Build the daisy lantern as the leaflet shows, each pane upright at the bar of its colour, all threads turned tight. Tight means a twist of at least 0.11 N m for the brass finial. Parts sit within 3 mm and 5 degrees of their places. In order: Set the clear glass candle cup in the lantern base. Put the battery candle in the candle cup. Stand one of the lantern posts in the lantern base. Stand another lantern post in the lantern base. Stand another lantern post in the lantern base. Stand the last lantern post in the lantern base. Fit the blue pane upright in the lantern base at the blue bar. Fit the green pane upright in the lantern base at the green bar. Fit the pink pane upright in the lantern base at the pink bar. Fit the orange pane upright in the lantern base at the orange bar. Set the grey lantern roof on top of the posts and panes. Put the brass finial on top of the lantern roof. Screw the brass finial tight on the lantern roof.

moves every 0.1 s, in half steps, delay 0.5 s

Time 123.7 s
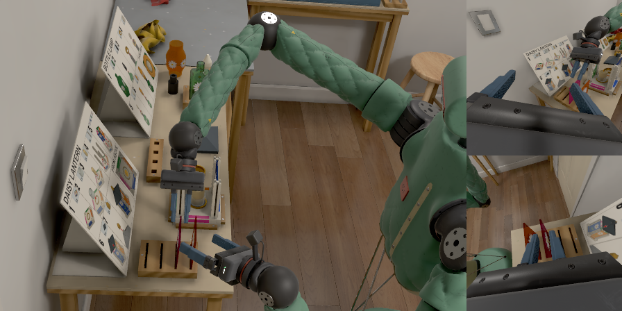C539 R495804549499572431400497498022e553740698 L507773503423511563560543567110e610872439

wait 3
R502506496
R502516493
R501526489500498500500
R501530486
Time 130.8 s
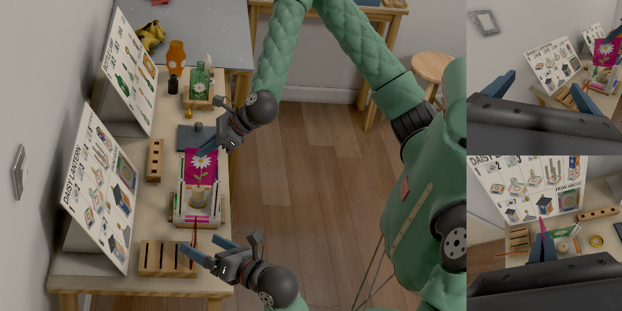C539 R505778589431572498497500600004e581694702 L507773503423511563561543567110e610872439

R501546502
R503564500e455552499
R503572500e447572505
R501572502e452566501
R503566503498500501500e464548494
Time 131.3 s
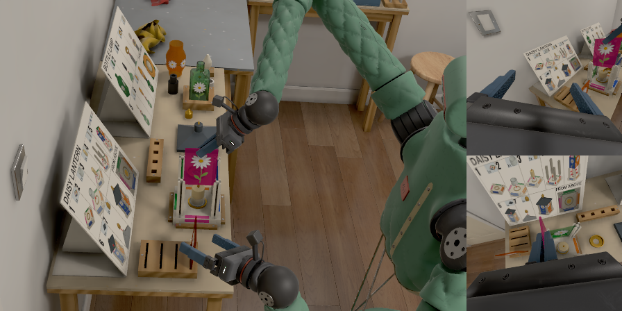C539 R505780589431572498497500600004e580696702 L507773503423511563560543567110e610872439

R504554502e471534490
R503536500
R503520500
R501516502
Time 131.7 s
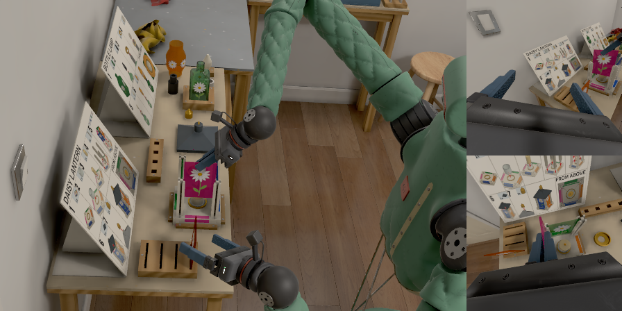C539 R504792589431572499497500600004e573704702 L507773503423511563561543567110e610872439

R501510502
hold
hold
hold
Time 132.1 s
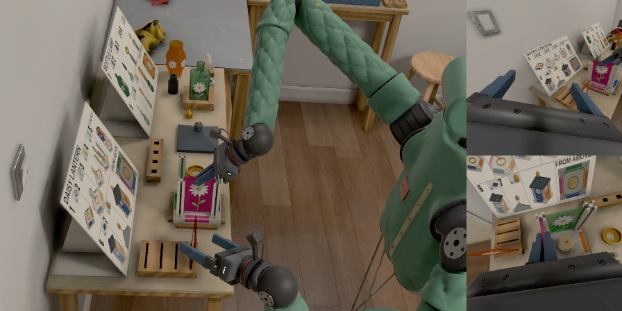C539 R505804589430572498497500600004e568711702 L507773503423511563561543567110e610872439

R501498502
hold
hold
hold
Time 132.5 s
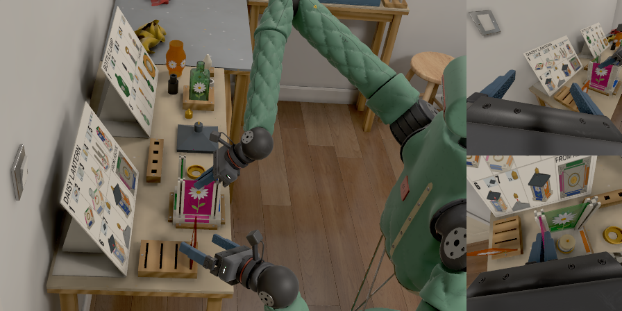C539 R504807589430572498497500600004e567713701 L507773503423511563561543567110e610872439

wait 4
R503498500500500500514
hold
hold
hold
R501496502
hold
hold
hold
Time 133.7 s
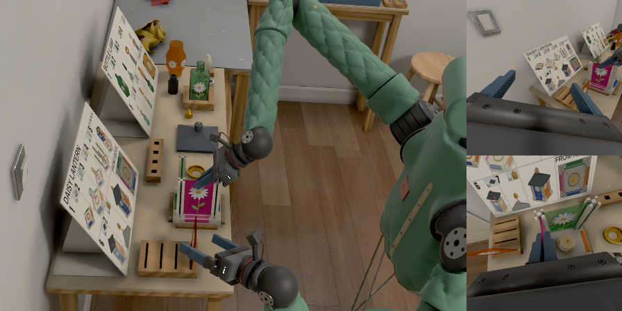C539 R504807589430572498497500600004e567713701 L507773503423511563561543567110e610872439

R501484502
R503470500
R503458497500496500500
R501454492500490500504e514482501
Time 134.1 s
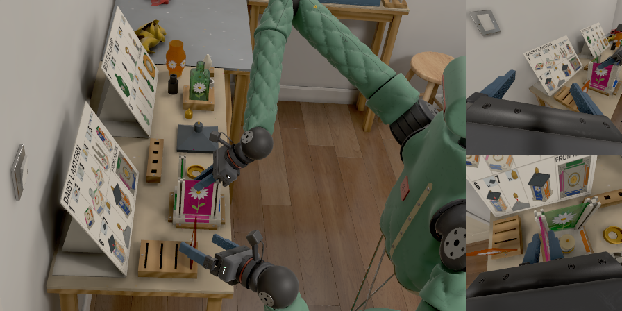C539 R504807589430572498497500600018e567713701 L507773503423511563561543567110e610872439

R500464482500480500500
R500478472500470500500
R499494467500464500500
R499502467500462500500e495512504
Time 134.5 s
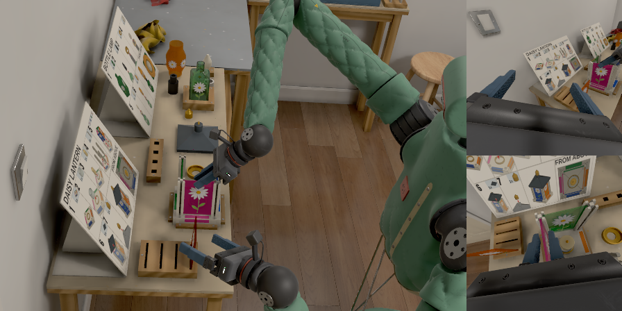C539 R504804589430572498497500600018e568712702 L507773503423511563561543567110e610872439

R501504467500462500500
R503502466501464502500
R501504467501464502500
R500504466500462500500e492508494
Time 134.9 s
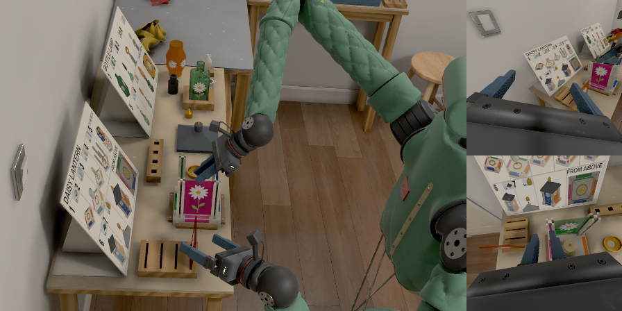C539 R504797584432572486480500598022e572710705 L507773503423511563560543567110e610872439

R501506467500462500500e489514496
R503504466500462500500e483534504
R503504469500464500500e482530500
R503506469500462500500
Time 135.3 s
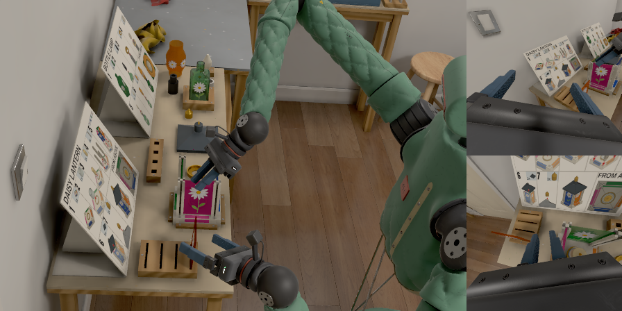C539 R504798577437572471457499590022e571711706 L507773503423511563561543567110e610872439

R504504468500462500500
R506504466500462500500
R503504469500462500500
R504506471501462502500
